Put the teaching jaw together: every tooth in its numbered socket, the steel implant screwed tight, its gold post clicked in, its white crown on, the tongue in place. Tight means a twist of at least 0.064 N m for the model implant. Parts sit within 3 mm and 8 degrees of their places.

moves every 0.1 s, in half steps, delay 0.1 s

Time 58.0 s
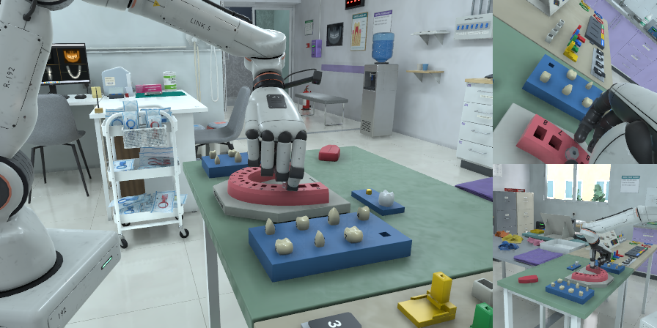C517 R518562421498600500523500403014t525541654i525592657m509562605r486557593l469555585e420467412

R498496497502404496500
R498496497503410498500
R499496496503420498500
R500496497502424496500
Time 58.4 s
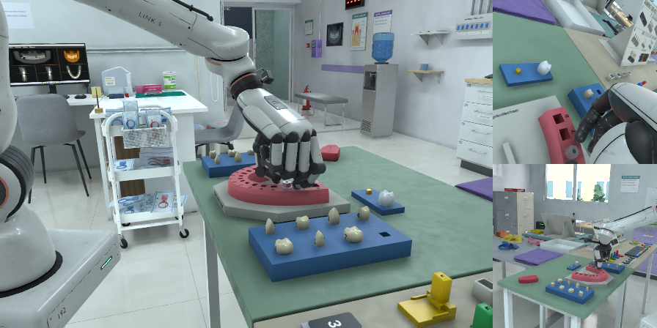C517 R518562420498600500581502441014t525541654i525592657m509562605r486557593l469555585e401461402

R500496497502440496500
R500496497503454498500
R500496497503460498500
R500498497502462499500
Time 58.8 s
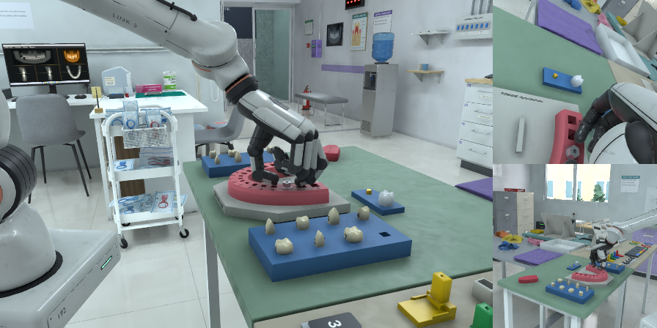C517 R519562420498600500598502481014t525541654i525592657m509562605r486557593l469555585e392460399

R500498497502462499500
R500496497502464499500
R500496497503464498500
R502496499503464498500
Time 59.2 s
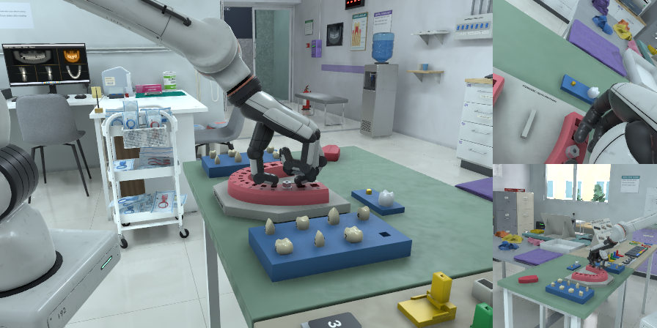C517 R519561420499600499600501509014t525541654i525592657m509562605r486557593l469555585e391460398

R502498499502462499500
R502498499503462500500
R502498499503464500500
R502498499503460500500
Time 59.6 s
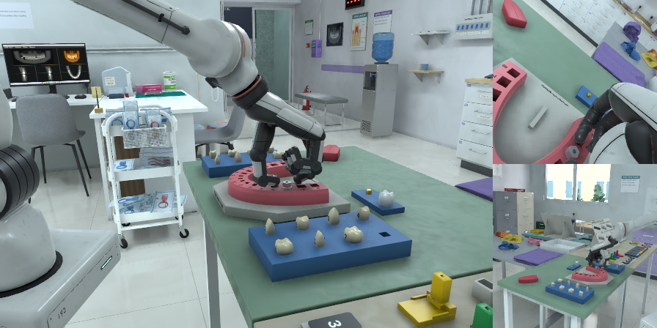C517 R519561421499600500593501537014t525541654i525592657m509562605r486557593l469555585e393460399

R500498500501454502500
R500500500501450502500
R503498500503446500500
R501498502504442502500
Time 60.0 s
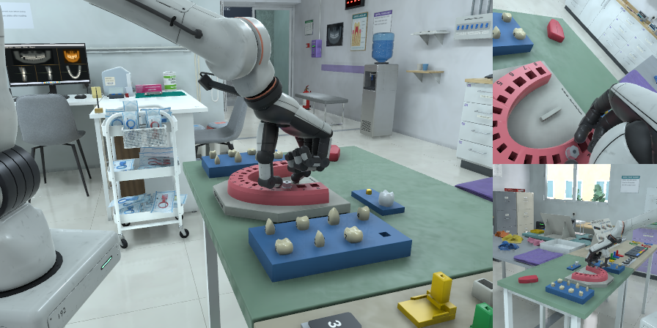C517 R519561421500600499574501568014t525541654i525592657m509562605r486557593l469555585e400461398

R501500502502432503500
R501500502501420502500
R501500502502410503500
R498500501502402503500
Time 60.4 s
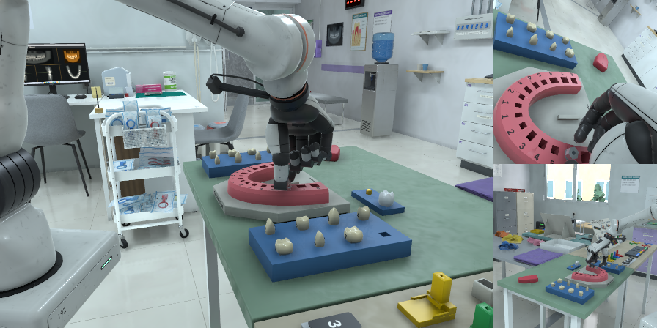C517 R520561422501600500527500596014t525541654i525592657m509562605r486557593l469555585e415464396

R498500501501422504500
R498500501499462506500
hold
hold
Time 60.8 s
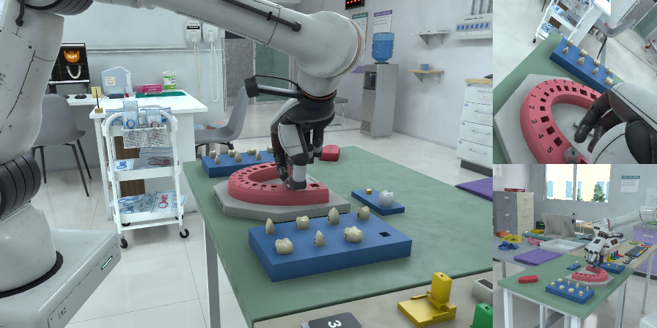C517 R520561422500600500482500598014t525542654i525592657m509562605r486557593l469555585e431470396

hold
hold
R499498498t500502500i500497500
Rt499504500i500495500
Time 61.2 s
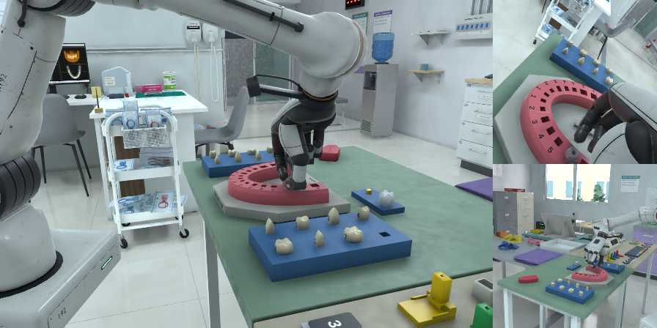C517 R520561422499600500482500598014t525542654i525592657m509562605r486557593l469555585e432471396

Ri500495500
Rt500503501i501495500
Ri501495500
Rt500502500i500495500
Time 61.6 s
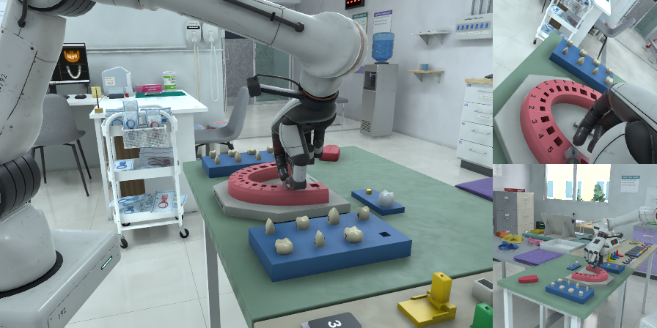C517 R520561422499600500482500598007t524546655i525586657m509562605r486557593l469555585e432471396

Rt500503500i500495500
Rt500504500i500495500
Rt500504500i500499500
Rt500504499i500500499
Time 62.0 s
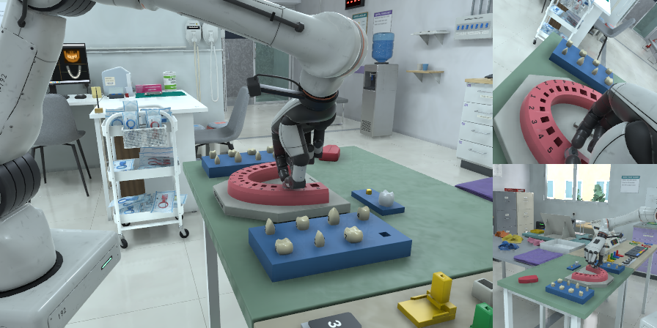C517 R520561422499600500482500598001t524549655i525582658m509562605r486557593l469555585e432471396

Rt501502498i501495497
Rt501502498m500500497r500500498l501501498
R497498500502508499500m500500496r500500497l501501497
R498500497500544500500r500500497l501501497
R498500494500582500500m500500498r500500498l500500498
R497500492500594497500m500500498
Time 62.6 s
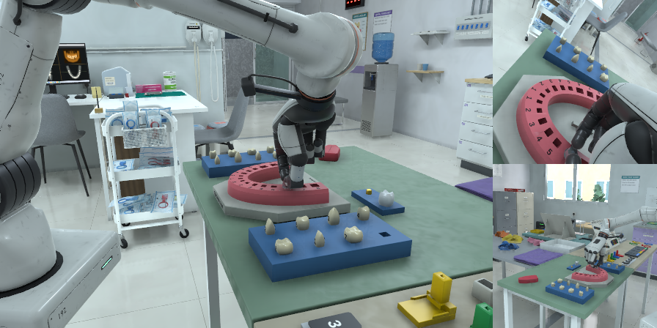C517 R520561422499600500496500600000t525550654i526581656m509562602r486557591l470556582e428469395

R495500494500592497500t500503499r500501498l500500499
R495500494500582497500
R495500496499568496500t500504499i501494498m500500498l501501498
R495500496499558496500r500500498
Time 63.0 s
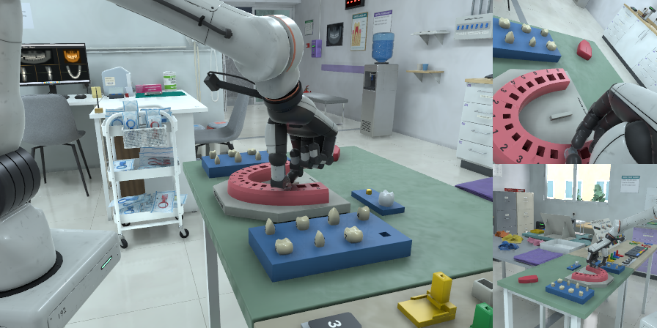C517 R520561421497600501559500581000t524550654i526581656m509562600r486558589l469556581e409462397

R495500496498554497500t501505498i501493497m500500498
R493502498496552498500i501492496m500500498l500500499
R493502498498546497500t501506498r500501499l500500499
R493502498499538498500i502491496m500500498r500501498l500500499
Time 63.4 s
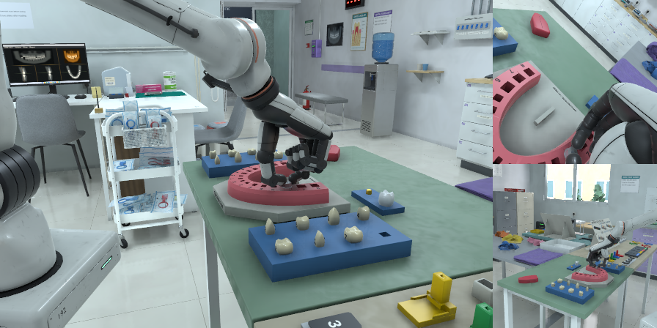C517 R520561421498600501587501549000t524550654i526581657m509562597r486558587l470557579e397461398

R493502498499536498500t501507497i502490495l500500499
R494502499499536498500t501507497l501500499
R494502499499536498500t501508497i502489495m500500499r499500499l501501499
R494502499498536501500
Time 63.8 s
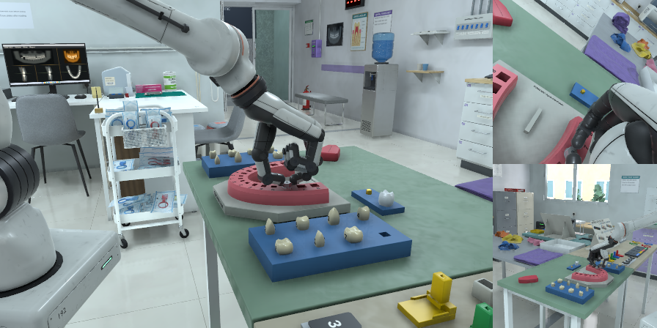C517 R519561420499600501598500521000t525551654i526581657m509562596r486559585l469557577e392460398

R494502499498538501500t501509496i502488494m500501498r500501498l500501498
R494502499497538500500
R494502499497538500500t501510496i502487493m500501498r500501498
R494502499498538501500
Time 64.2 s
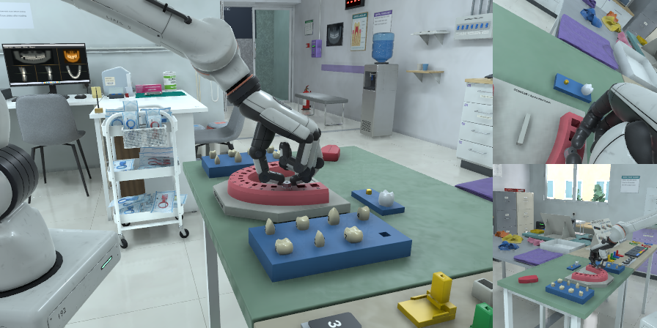C517 R519561420499600501600501493000t524551654i526581657m509563594r486560583l469558576e391460398

R494502499498540501500t502511495i503485492m500500498l500500499
R494502499498550501500
R493502501497568500500t502512494i503484491r500501498l501500499
R494502502497576500500
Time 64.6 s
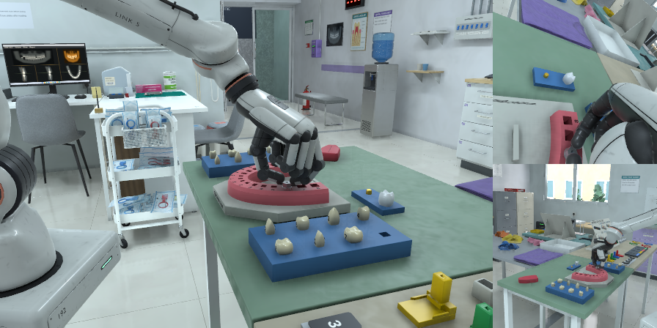C517 R519561420499600501592501461000t524551654i526581657m509563592r486560582l469558575e394460399

R496502501498550501500t503514493m500501499l500501499
R496502501498520501500
hold
Rt506515492i503484491m500500498r499501498l501500499
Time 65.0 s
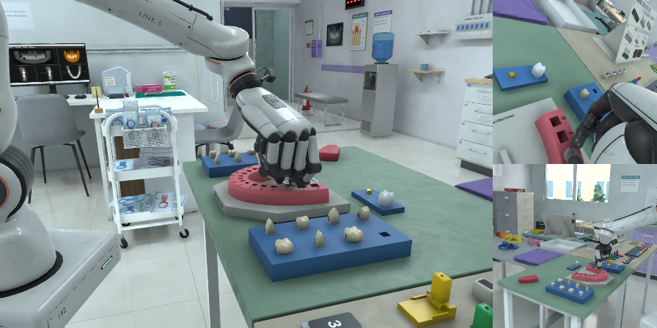C517 R518561420501600500572500430001t521550655i526581657m509564591r486561581l469559573e400461403

Rt505513494i502487493m500500499r500500499l500500499
Rt501505498i500495498
Rt499500500i499500500m500500501r500500501l500500501
Rt500498500i500501500r500500501
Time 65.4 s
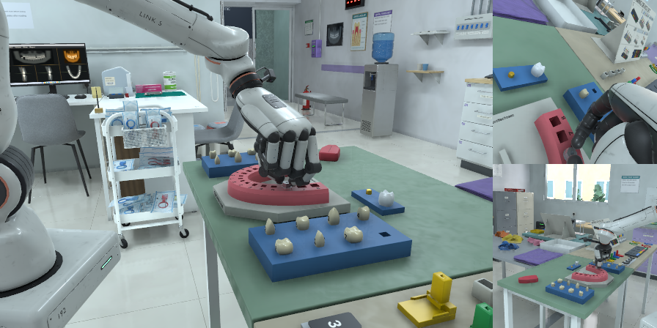C517 R518561420500600500572500430001t521550655i526581657m509564590r486561580l468559573e401461403

Rt500497500i500502500
Rt500496500i500503500
Rt500495500i499506500m500500502r500499501l501499501
Rt501494500i498510500m500499507r500500504l501497504
Rt502496500i498507500m500498510r499500506l500499503
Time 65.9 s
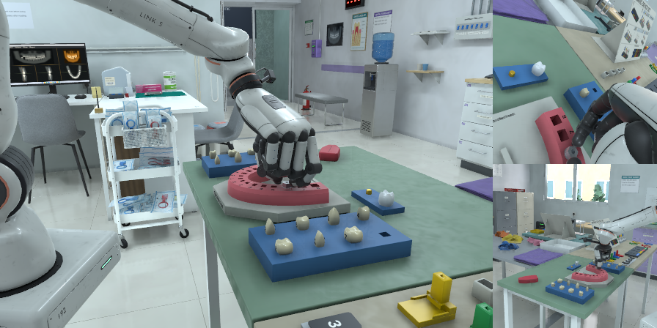C517 R518561420500600500572500430008t521546655i526585656m509564591r486560581l468559574e401461403

Rt502498500i499503500m500498510r500499505l502497505
R499496498i500499500m499499507r500499504l502497505
R499474498t501500500m499500504r500500503
R506450501500496500500r500500503l500500503
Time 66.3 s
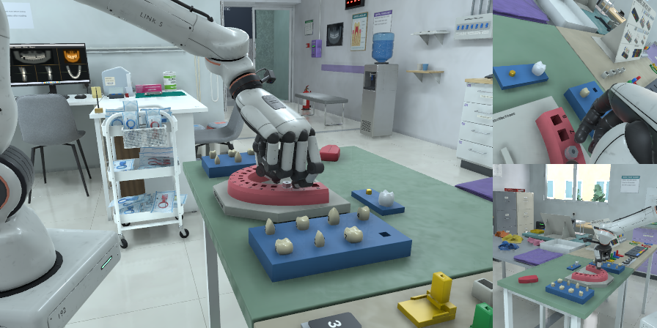C517 R518561420500600500572500430014t524542655i524592656m509561603r486559588l470555580e401461403

R540450509500474500500m500500502r500500503
R576470519501448502500r500499502l500501502
R595488525501438502500r500499502
R598498525502436499500l500501502
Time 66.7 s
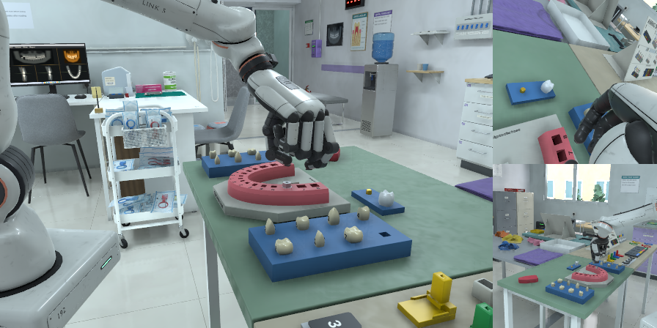C517 R526553423499600500584501446013t524542655i525592656m509561605r486559592l470555583e402461403

R594502523503438498500r500499501
R583502519504446495500r500499501
R576500517504450495500
R576508517504450495500l501500500
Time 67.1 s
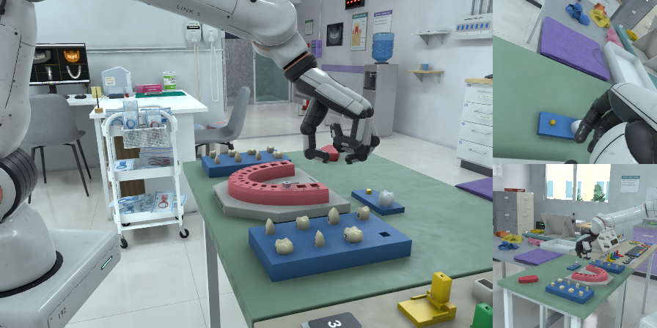C517 R546553429497600499599503489013t524542655i525592656m509561605r486558593l469556585e416465404

R578524518504450495500
R565542515505458496500
R537552509505476496500
R511550501505492496500
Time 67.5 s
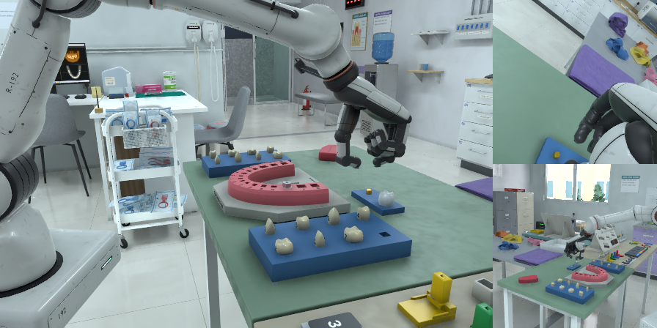C517 R563558433498600499597502525013t524542655i525592656m509561605r486557594l470556585e433472405

R499528498
hold
hold
hold
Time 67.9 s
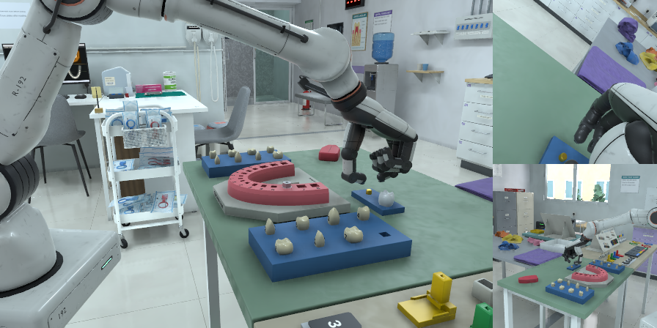C517 R564565433499600501596501529013t524542655i525592656m509561605r486557594l470556585e436473404

hold
hold
R499498498
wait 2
R499506498t500501500i500499500
R499512498t500505500i500495500
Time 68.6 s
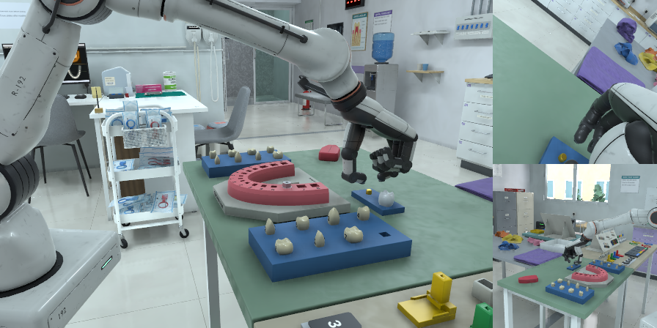C517 R564565433499600501596500529013t524542655i525592656m509561605r486557594l470556585e436473404

R497516500
R497516500499500498500i500495500
R498516501t500502500i501495500
R498514501t500502500i501495500
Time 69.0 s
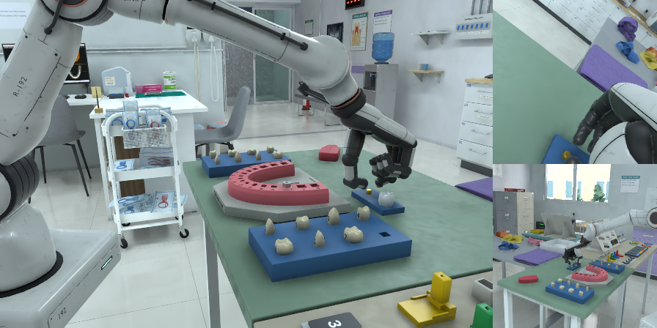C517 R564569434500600501596500529007t524546655i525587657m509561605r486557594l470556585e436474404

R499508498t500503500i501494500
Rt500503500i500494500
Rt500504500i500494500
R497498500t500504500i500494500
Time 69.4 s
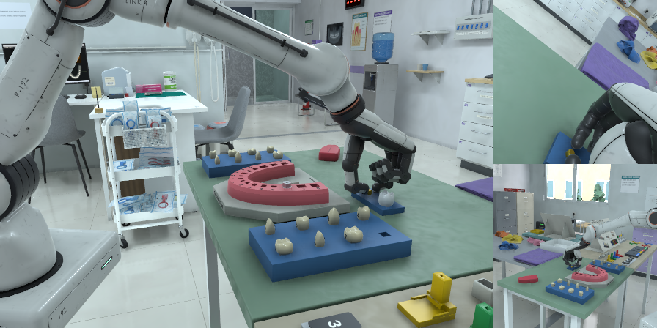C517 R565571434500600500596500529000t524549655i526581657m509561605r486557594l470556585e437474405

Rt500504500i501494499
Rt500500499i500498499
Rt501502498i501496497m500501499r500500499l500500499
Rt501503498m500500496r500500496l500500496
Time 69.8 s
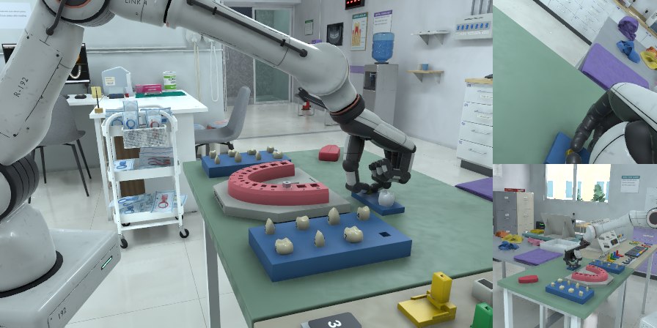C517 R565571434500600500596500529000t524552655i526577658m509561605r486557594l470556585e437474405

Rt501505498i501496498m500500495r500500496
R499496498i501495498m500500495r500500496l501501496
R499484498t501506498m500500495r500500496l501501496
R497468500t501507497i501494497m500500496r500500496
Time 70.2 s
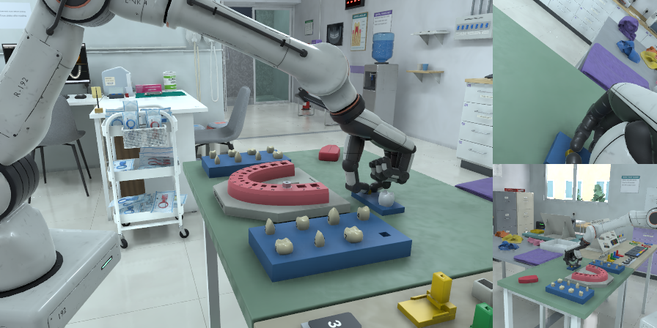C517 R565571434500600500596500529000t524551655i527576657m509562600r486557589l470556581e437474405

R496442498t501508497i501493497m500500496r500501496l500501497
R486424495t501508496m500500496r500501496l500501497
R449432484
R408454473t501509496i501492496m500501496r499501497l500501497
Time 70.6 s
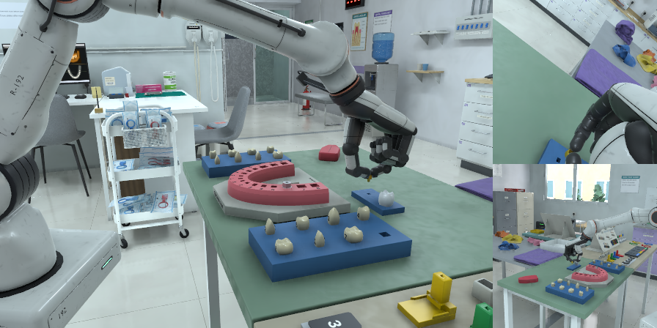C517 R563560433500600501596500529000t524552655i527576658m509562594r486558584l470558576e433472404

R383480464
R372496460m500501497r499502498l500501498
R372504460
R382504465
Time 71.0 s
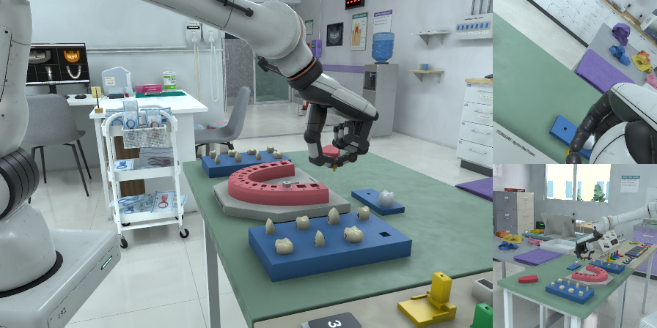C517 R541554427502600501596498528000t524552655i526576658m509563590r486559581l469559573e410463400

R408504473m500501499r500502499
R440504481
R470502491
hold
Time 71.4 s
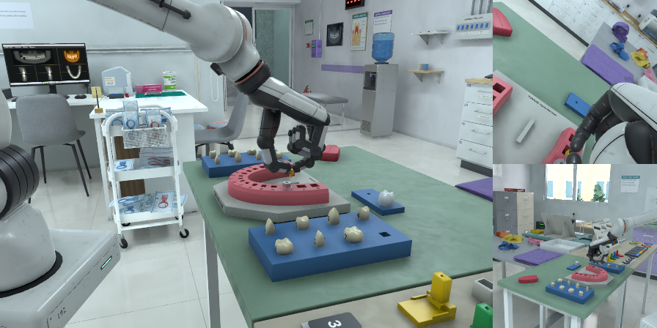C517 R521555421502600501596498528000t524552655i526576658m509564589r486561580l469559573e391460398

hold
R499500498
R499500498500500503500
R499502496502500503500
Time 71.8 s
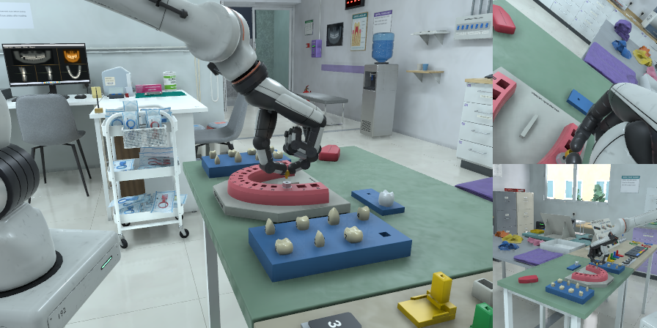C517 R520555420500600501596500529000t524552655i526576658m509564589r486561580l469559573e391460398

R499506496505500504500
R500508497
R500506500
R499504498
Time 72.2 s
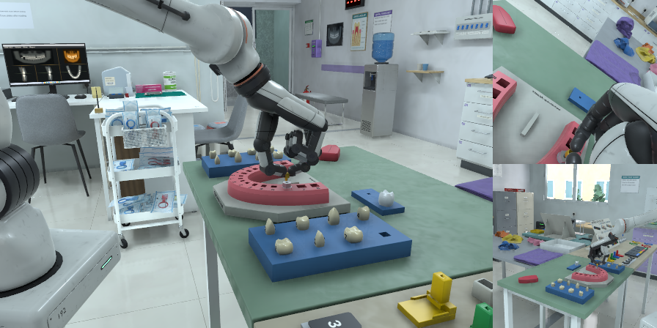C517 R520556420498600503596501529000t524552655i526576658m509564589r486561580l469559573e393460398

R500504497
R500504497
R499504498
R497504500
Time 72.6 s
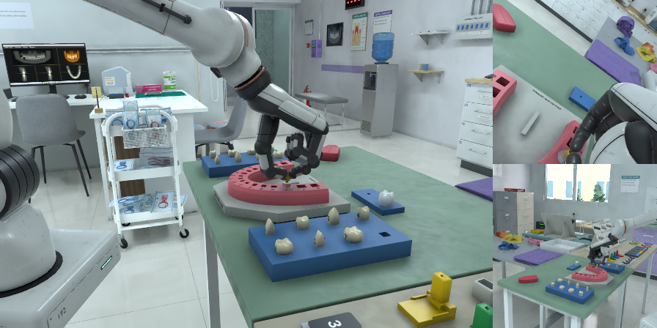C517 R520557420498600503596501529000t524552655i526576658m509564589r486561580l469559573e393460398

R497506500
hold
hold
hold
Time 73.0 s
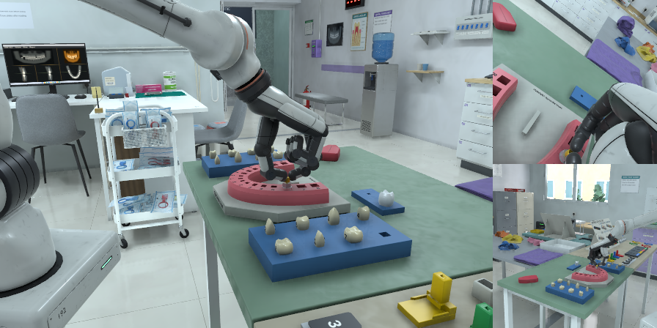C517 R520558420498600503596501529000t524552655i526576658m509564589r486561580l469559573e393460398

R499506498
R499512498
R499516498
R497522500
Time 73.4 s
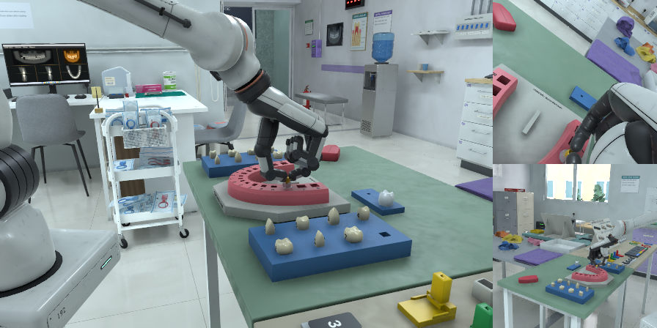C517 R520559420498600503596501529000t524552655i526576657m509564589r486561580l469559573e394460398

hold
R496518498
R496512498
R496504498
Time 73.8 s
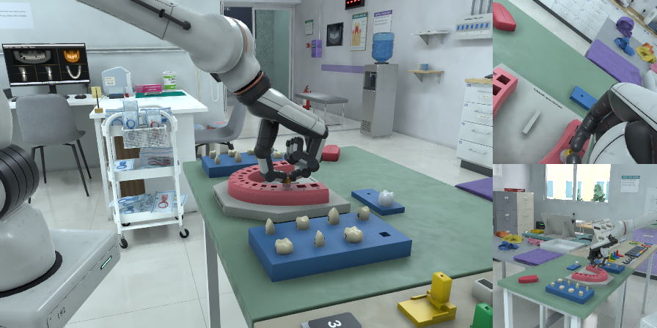C517 R520559420499600503596500529000t524551655i526576656m509564589r486561580l469559573e394460398

R496498498
R497492500
R499492498
Rt501508496i502491495
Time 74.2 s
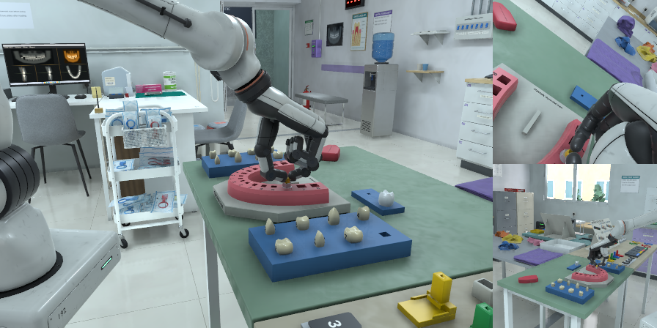C517 R520559420498600503596501529000t524552655i526576658m509564589r486561580l469559573e393460398

R499494498502500499500
hold
hold
Rt501506497i501493496
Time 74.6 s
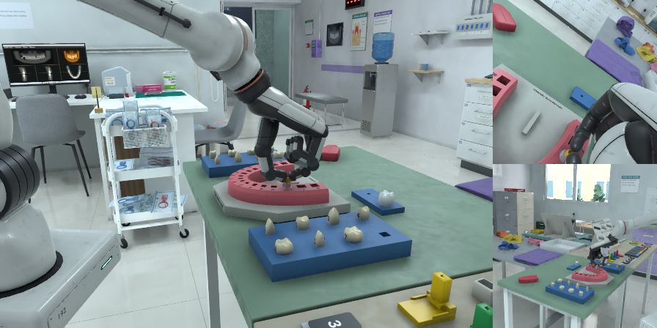C517 R520559420498600503596501529000t524552655i526576658m509564589r486561580l469559573e393460398

Rt500502499i500498499
Rt500499500i500501500
Ri500502500
Rt500497500i500503500
Rt500495500i499508500m500499505r500499502l500499502
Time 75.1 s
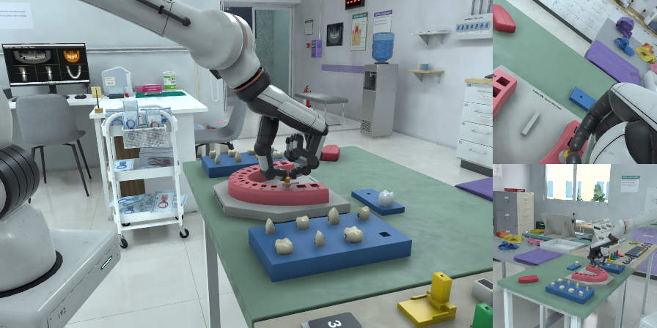C517 R520558420498600503596501529000t524551655i526578658m509564589r486561580l469559573e393460398

Rt500490500i498512499m500497510r500497508l500499505
Rt500490501i498512499m500497511r500498505l501498504
Rt500495499i499507499m500500509r500498508l501498507
Rm500501506r500498507
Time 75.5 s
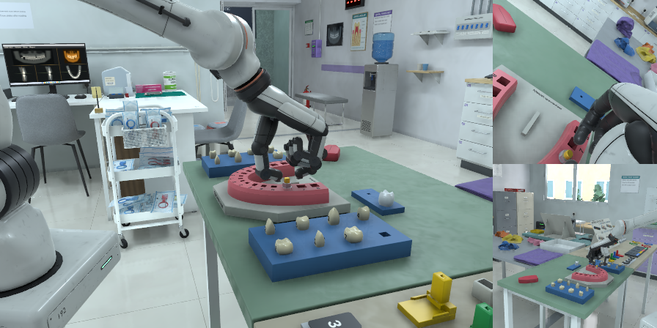C517 R520558420498600503596501529014t524541656i524591657m509561600r486559586l469557577e393460398

Rm500501504r500499506l500501504
Rr500500503l501500502
R499494498l501500502
R499476498
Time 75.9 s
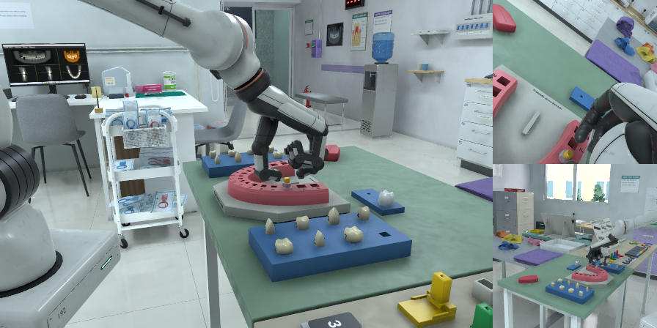C517 R520558420498600503596501529015t524541654i524592657m509562605r486557593l469556583e393460398

R499454498l500499501
R499446498
R499452498
R500472500
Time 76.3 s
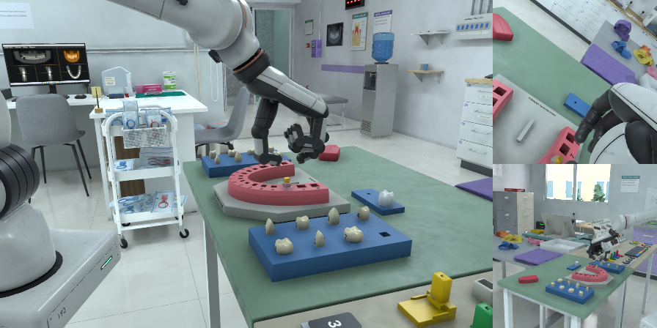C517 R520549420499600503596500529015t524541655i524592656m509562605r486557594l469555584e391460398

hold
hold
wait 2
Rt501497505i499506507
Rt501482518i497523519
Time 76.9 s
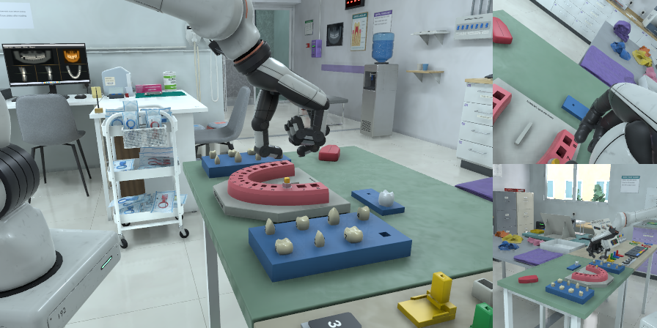C517 R520547420498600503596501529015t524541655i524592656m509562605r486557594l469555584e390460398

Rt500466522i495542520
Rt498454513i499541510
Rt498466503
Rt498482498i502512497
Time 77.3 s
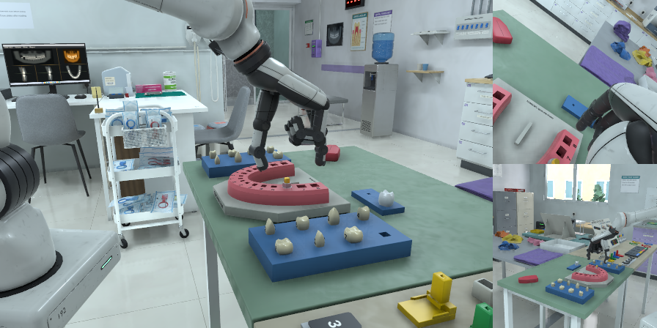C517 R520547420498600503596501529073t524505678i520636679m509562605r486557594l469555584e390460398

Rt499492498i501506498
Rt499496499i500504499
hold
hold
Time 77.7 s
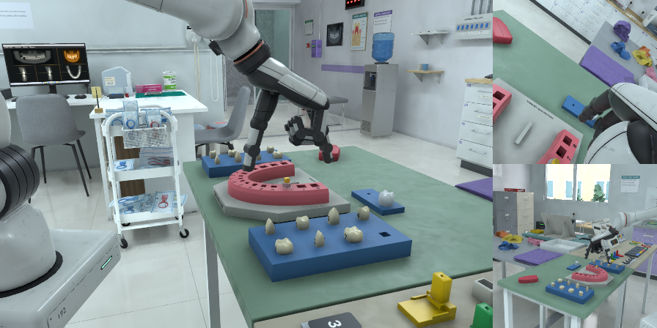C517 R520547420498600503596501529099t522485675i522649676m509562605r486557594l469555584e390460398

hold
hold
hold
R505498516500502500500t500503501i500490502
R514498537502506499500t500509502i500484502
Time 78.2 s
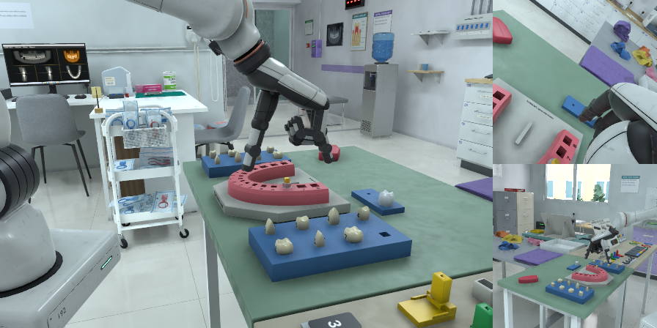C517 R520547420498600503596501528099t521484675i521648676m509562605r486557594l469555584e390460398

R528500569502514499500t500511501i500485501
R538500595503518498500t500512500i500489500
R547500616506520498500t500510500i500489500
R550498626506522498500t500511500i500489500
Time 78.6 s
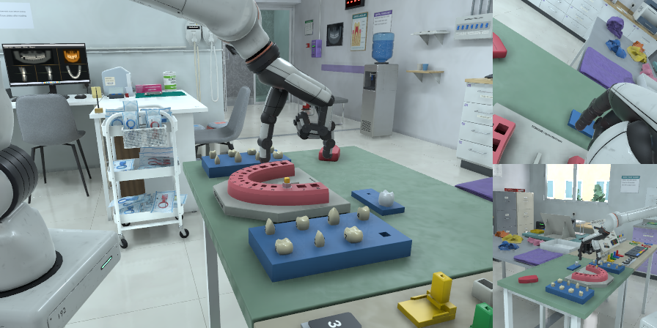C517 R527547437499600505598500518075t522499677i522628678m509562605r486557594l469555584e396461399

R551498627506522498500t500512500i500496500
R550498626506522495500t500510500i500497500
R550500623506522495500t499500500i500497500
R550500626508522497500t500502500i500491500m500500498r500500498l501500498
